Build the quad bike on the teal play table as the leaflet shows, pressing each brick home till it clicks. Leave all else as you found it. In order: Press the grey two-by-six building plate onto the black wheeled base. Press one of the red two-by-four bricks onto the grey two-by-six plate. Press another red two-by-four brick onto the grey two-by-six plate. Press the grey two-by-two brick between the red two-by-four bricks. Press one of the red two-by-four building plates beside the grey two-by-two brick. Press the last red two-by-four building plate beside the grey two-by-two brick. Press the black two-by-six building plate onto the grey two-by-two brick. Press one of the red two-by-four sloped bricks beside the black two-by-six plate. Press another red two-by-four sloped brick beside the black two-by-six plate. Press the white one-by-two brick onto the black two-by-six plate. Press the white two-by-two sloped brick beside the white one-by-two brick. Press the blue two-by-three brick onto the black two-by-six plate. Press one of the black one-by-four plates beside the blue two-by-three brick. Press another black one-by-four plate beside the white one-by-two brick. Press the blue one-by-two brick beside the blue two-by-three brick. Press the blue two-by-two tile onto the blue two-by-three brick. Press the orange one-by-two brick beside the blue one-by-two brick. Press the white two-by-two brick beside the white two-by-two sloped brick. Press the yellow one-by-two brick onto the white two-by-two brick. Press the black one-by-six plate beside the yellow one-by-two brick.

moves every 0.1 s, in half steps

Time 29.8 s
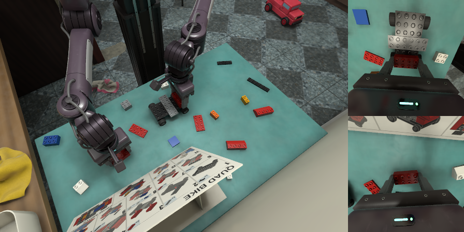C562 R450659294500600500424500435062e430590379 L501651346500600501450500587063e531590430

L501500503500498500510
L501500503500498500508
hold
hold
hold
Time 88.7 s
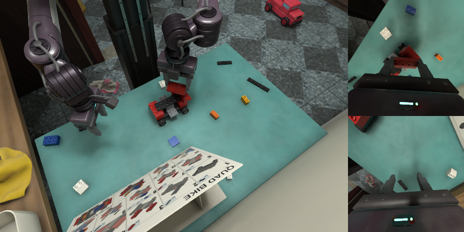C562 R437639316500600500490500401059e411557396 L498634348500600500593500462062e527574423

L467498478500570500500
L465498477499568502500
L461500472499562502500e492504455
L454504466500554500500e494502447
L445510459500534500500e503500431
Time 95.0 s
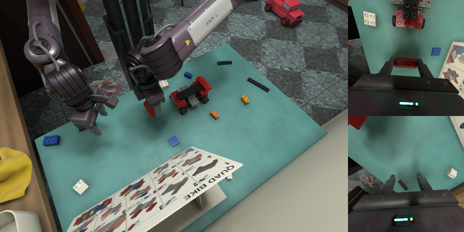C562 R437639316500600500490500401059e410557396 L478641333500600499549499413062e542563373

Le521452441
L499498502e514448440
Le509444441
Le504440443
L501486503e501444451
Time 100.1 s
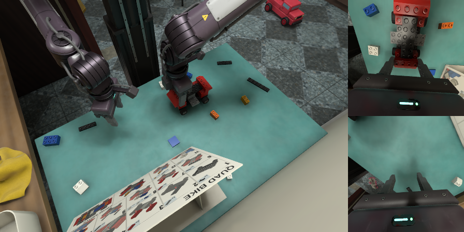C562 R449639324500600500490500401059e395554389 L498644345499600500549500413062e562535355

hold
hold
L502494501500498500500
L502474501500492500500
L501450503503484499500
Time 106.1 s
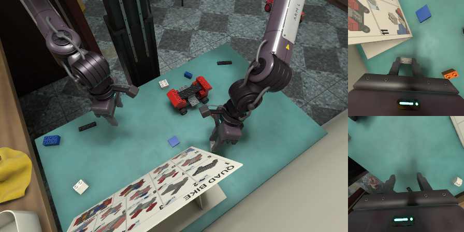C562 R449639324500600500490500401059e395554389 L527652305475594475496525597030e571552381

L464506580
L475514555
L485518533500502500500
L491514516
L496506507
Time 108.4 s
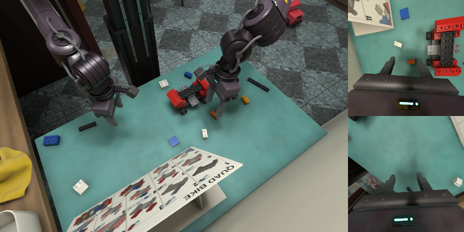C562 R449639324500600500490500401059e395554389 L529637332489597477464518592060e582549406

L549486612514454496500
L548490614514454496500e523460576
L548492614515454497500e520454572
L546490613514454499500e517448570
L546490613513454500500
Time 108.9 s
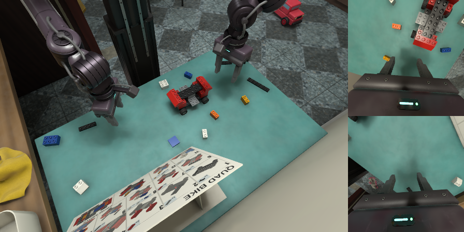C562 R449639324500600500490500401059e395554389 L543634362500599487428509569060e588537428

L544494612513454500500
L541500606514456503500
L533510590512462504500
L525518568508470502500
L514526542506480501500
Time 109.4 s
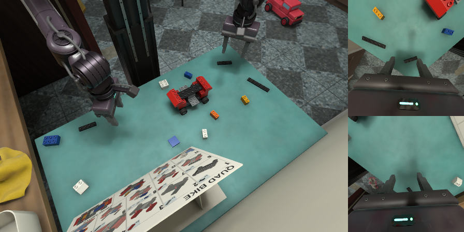C562 R450639324500600500490500401059e395554389 L553635388500600498407501538060e590522442

L506526519504488502500
hold
L497502501
hold
L497500501501500498500
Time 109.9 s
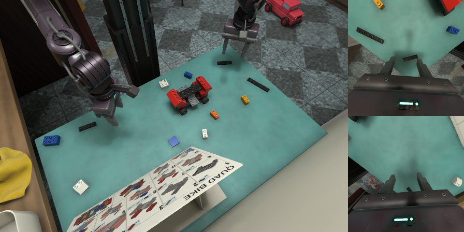C562 R450639324500600500490500401059e395554389 L554639390499600500405500533060e589523442

hold
hold
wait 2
L496498500
hold
hold
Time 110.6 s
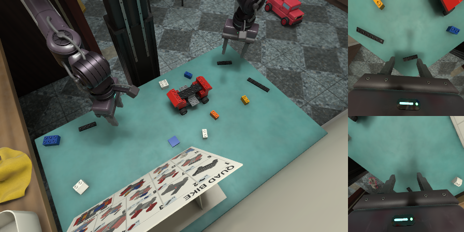C562 R450639324500600500490500401059e395554389 L554639390500600500405500533060e589524442

hold
B495503500
B483510500
B469517500
B460522500
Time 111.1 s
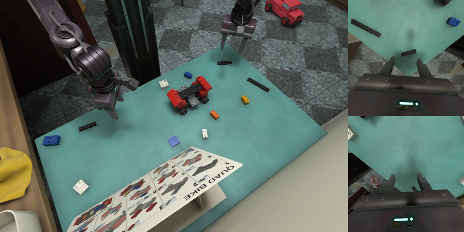C562 R449639333500600501490501401059e394554397 L553639400500600501405500533060e589523450

B460522501
B467519501
B480511500
L501500482
hold
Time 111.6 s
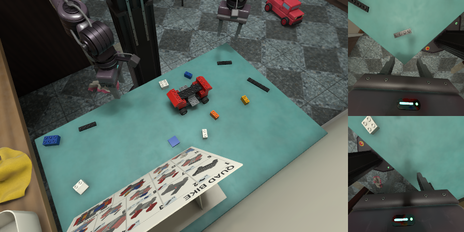C562 R448639349500600500490499401059e394554414 L552639415500600500405500533060e588524466

hold
hold
hold
hold
hold
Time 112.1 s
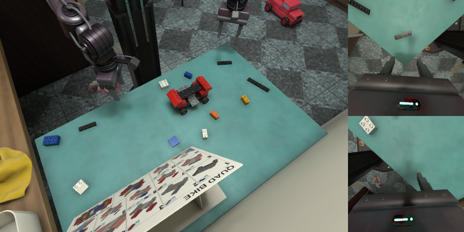C562 R448639348500600500490500401059e393554413 L552639415500600500405500533060e588524466

hold
hold
hold
R518494492500498500488
R542488482
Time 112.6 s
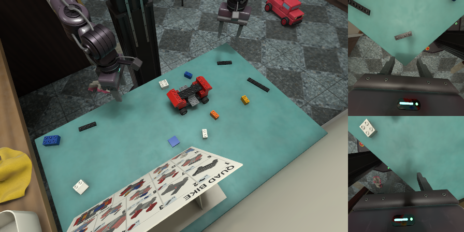C562 R451638346500600500491500400059e394555412 L552639414500600500405500533060e588524466

R566488470500498500500
R585490460500496500500
R597490455500494500500
R605492452501494498500
R607492453501496498500
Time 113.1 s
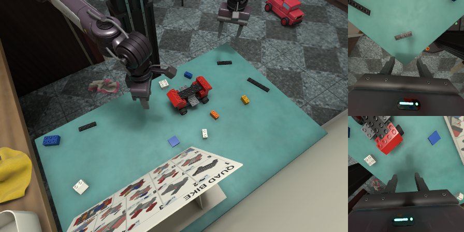C562 R474636336500600500494500400047e406569394 L552639414500600500405500533060e588524466

R607490453500496500500
R605490452498494499500
R605492452499494497500
R605496452501494498500
R604502454500494500500
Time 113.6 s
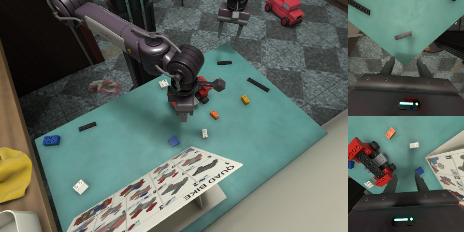C562 R507634321499600500500500400047e430575374 L552639414500600500405500533060e588524466

R596522456498496499500
R584544461499496497500
R555560473499496497500
R530566487499496497500
R509556496
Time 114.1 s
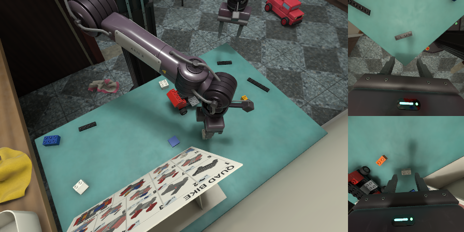C562 R524647314499600500503500400047e448571360 L553639414500600500405500533060e588524466

R500540500
R497522501
hold
hold
hold
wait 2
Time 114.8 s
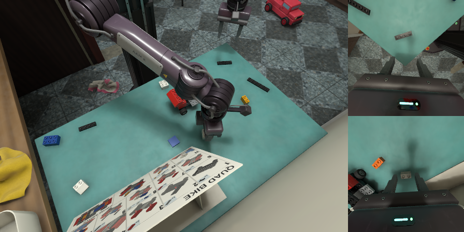C562 R524652314500600500504500400047e450570358 L552639414500600500405500533060e588524466

R495498502
R493498501
hold
hold
hold
R502512501500498500500
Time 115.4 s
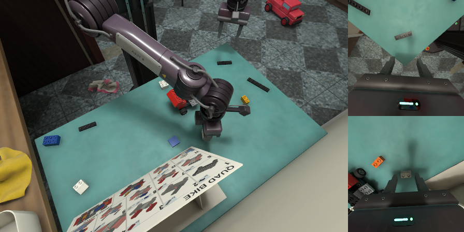C562 R523652314500600500504500400047e449570358 L552639414500600500405500533060e588524466

R502524501
R500526500500498500500
R499522502
R497512501
hold
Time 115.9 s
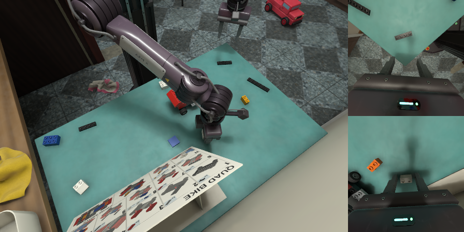C562 R524658314500600500505500400047e452569357 L552639414500600500405500533060e588524466

hold
R497500501500500500472
hold
hold
hold
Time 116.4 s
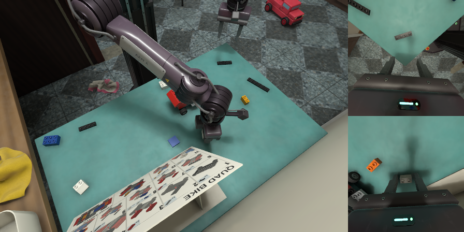C562 R524659314500600500505500400036e452569356 L552639414500600500405500533060e588524466

hold
hold
hold
hold
R496476503500496500500
R494450506500490500500
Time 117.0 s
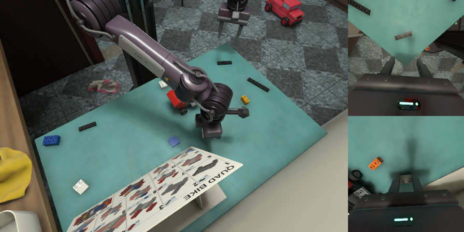C562 R524655314500600500507500400030e451570357 L552639414500600500405500533060e588524466

R487428520500484500500
R473418538500478500500
R458426561500472500500
R446440580500470500500
R440456590502472501500
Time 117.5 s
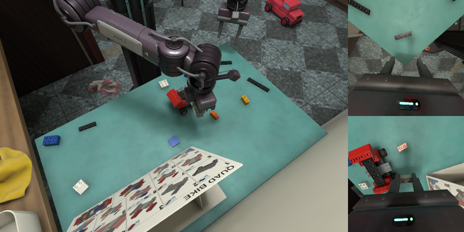C562 R514637329501600499530499405030e436574369 L552639414500600500405500533060e588524466

R437470591502472501500
R444486583502474501500
R453502570500478500500
R469518545500484500500
R484526521502490501500
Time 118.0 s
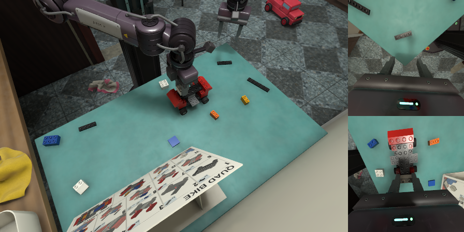C562 R503636346500600499549499413030e419574378 L552639414500600500405500533060e588524466

R493518508
R498506504500500500500
hold
hold
R498500499
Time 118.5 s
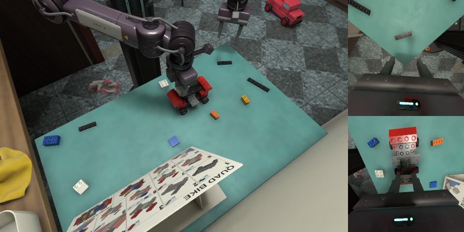C562 R502638347500600500549500413030e418574377 L552639414500600500405500533060e588524466

R501504498
R503508499
R500510500
R496510500
R494506499
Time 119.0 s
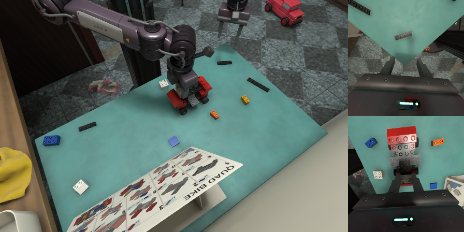C562 R503640347500600500549500413030e419574376 L552639414500600500405500533060e588524466

R496504500
R496504500
R497506501
R497508501
R497512501
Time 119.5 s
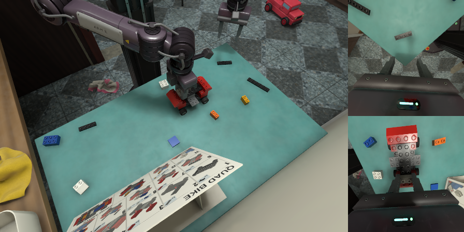C562 R503642347500600500549500413030e419574376 L552639414500600500405500533060e588524466

R497514501
R496512498
hold
R496504500
R496500500
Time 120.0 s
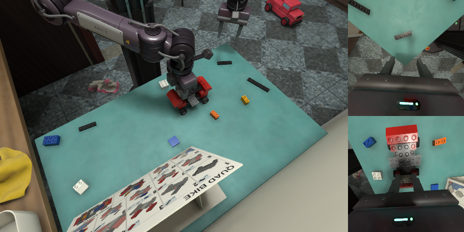C562 R503643347500600500549500413030e419574376 L552639414500600500405500533060e588524466

hold
hold
R497498501
hold
hold
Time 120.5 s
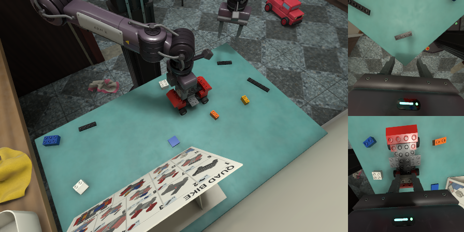C562 R503643347500600500549500413030e419574376 L552639414500600500405500533060e588524466

hold
hold
R498498499500500500510
R498498499500500500509
hold
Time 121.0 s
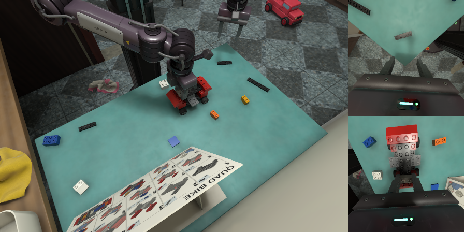C562 R502643346500600500549500413030e419574376 L552639414500600500405500533060e588524466

hold
hold
R497500501
R497496501
R497472501
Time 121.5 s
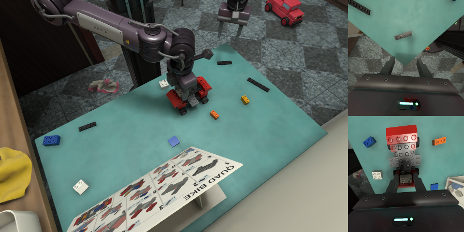C562 R502642346500600500549500413039e419574376 L552639414500600500405500533060e588524466

R496444500498502499500
R485420490500514500500
R469410474500526500508
R442438448500532500500
R417476426500536500500
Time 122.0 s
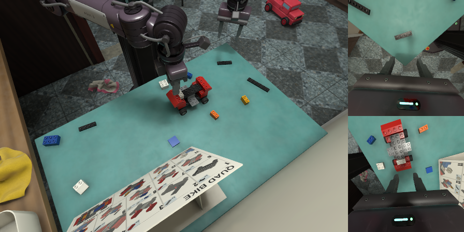C562 R494624338500600499531499405039e418574385 L552639414500600500405500533060e588524466

R407510416502536501500
R408528414500536500500
R410536415499536502500
R409538417499536502500
R410538415500536500500
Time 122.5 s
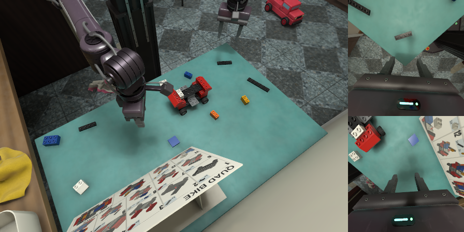C562 R469632315500600500497500400047e420573390 L552639414500600500405500533060e588524466

R408538414498538499500
R408538414497538501500
R408538414499536502500
R408536414500536500500
R410536415498536499500
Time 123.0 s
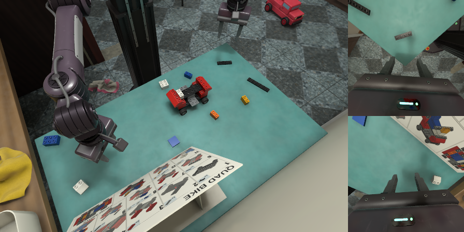C562 R447641294500600501467501406047e427575380 L552639414500600500405500533060e588524466

R410536415497536501500
R410534418499536502500
R421530428500532500500
R436526438498526499500
R455520457497518501500
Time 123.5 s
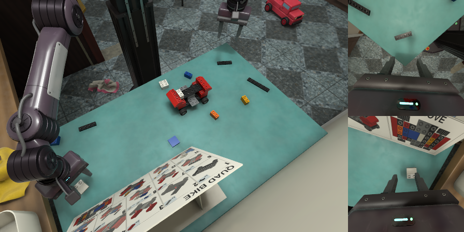C562 R424651272501600500438501421047e426574361 L552639414500600500405500533060e588524466

R472514476499510502500
R487508491
hold
hold
hold
hold
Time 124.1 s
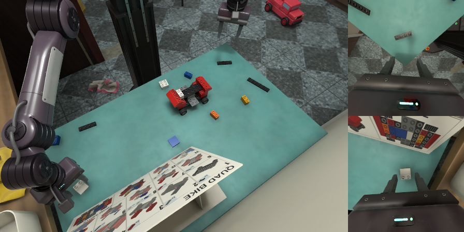C562 R422652270500600500436500423047e424573357 L552639414500600500405500533060e588524466

hold
hold
R501500503
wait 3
R500512500498502499500
R499524502
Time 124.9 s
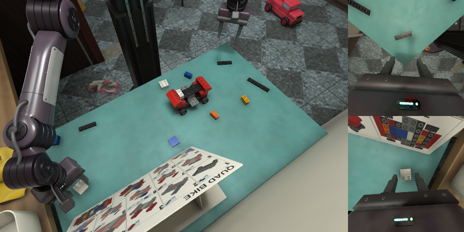C562 R422654270500600500436500423047e424573357 L552639414500600500405500533060e588524466

R499526502
R497522501
R497514501
hold
hold
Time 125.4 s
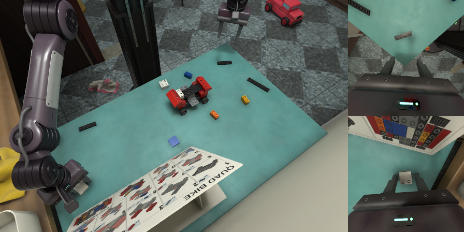C562 R422659270500600500436500423047e424572355 L552639414500600500405500533060e588524466

R501498503500500500473
hold
hold
hold
hold
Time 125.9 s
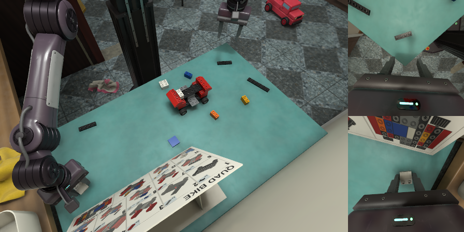C562 R422659270500600500436500423031e424572355 L552639414500600500405500533060e588524466

hold
hold
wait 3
R509484512500494500500
R525470525500488500500
R548468546500480500500
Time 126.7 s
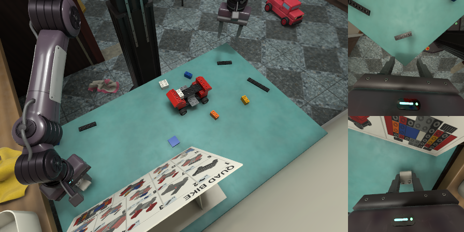C562 R426655273500600500441500420030e425573359 L552639414500600500405500533060e588524466

R567470566500472500500
R579470577500468500500
R584472580500466500500
R586474581501464498500
R583474581501466498500
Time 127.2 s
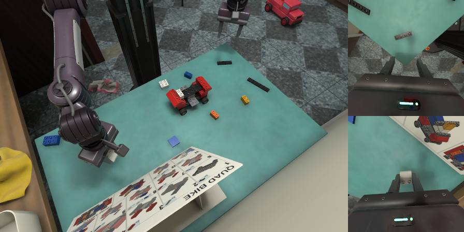C562 R449647294500600499468499405030e425575378 L552639414500600500405500533060e588524466

R585474582503466499500
R583474581502464501500
R584474580500464500500
R584474580501466498500
R584474580501466498500
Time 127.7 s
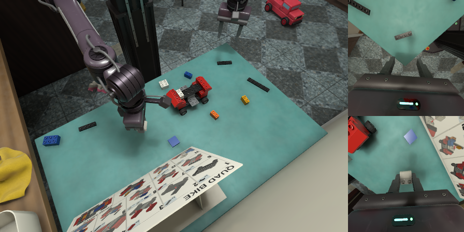C562 R473639317500600499501499400030e418573387 L552639414500600500405500533060e588524466

R584474580501466498500
R584472580501466498500
R584472580501464498500
R583476579500466500500
R579482577500468500500
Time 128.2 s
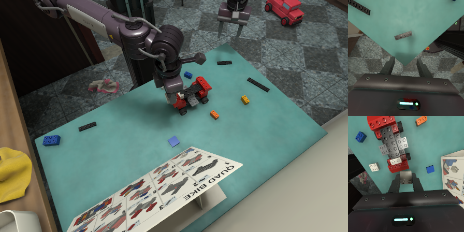C562 R496633339500600499533499406030e416574382 L552639414500600500405500533060e588524466

R569494567502470501500
R556506555503476499500
R534518534501484498500
R514524517501490498500
R502516505
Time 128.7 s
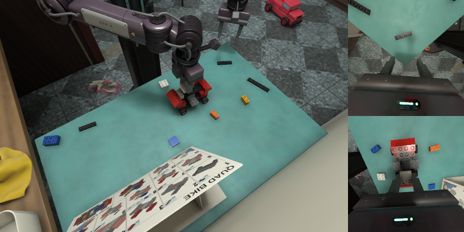C562 R507636349500600500549500413030e421575377 L553639414500600500405500533060e588524466

hold
hold
hold
R500502500498500499500
R500504500
R498508499
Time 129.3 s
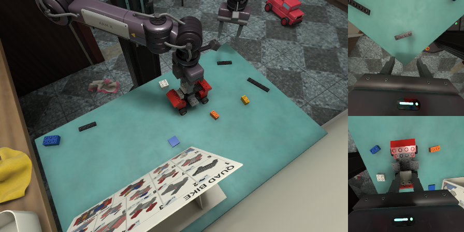C562 R507637349501600500549499413030e421575376 L552639414500600500405500533060e588524466

R497512501
R496514500
R494514499
R496512500
R497510501
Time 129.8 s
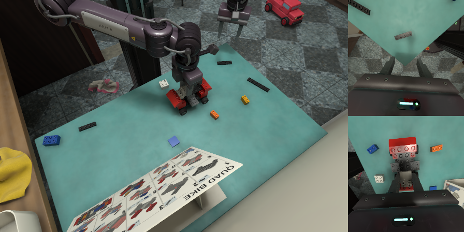C562 R507641349501600500549499413030e421575375 L552639414500600500405500533060e588524466

R497506501
R497506501
R497512501
R498520499
hold
